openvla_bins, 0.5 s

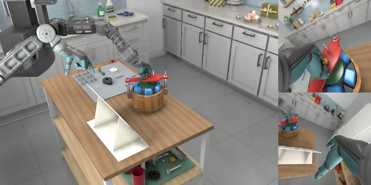R -262 -90 1240, 5 86 51, 99 -9 5, 72, tips 15 -12 123, 16 105 124, 7 44 75, -10 40 66. L 46 -92 1780, 14 88 46, -63 44 -64, 13, tips 17 -26 107, 17 -66 108, 6 -44 67, -10 -42 60. Base. Camera 1035, -6 -86 -51

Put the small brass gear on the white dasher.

128 128 128 128 128 128 190 128 128 128 128 128 128 128 128 128 128 128 128 128 128 128 128 128 128 57 127 135 129 126 119 129 128 128 129 128 128 129 128 128 128
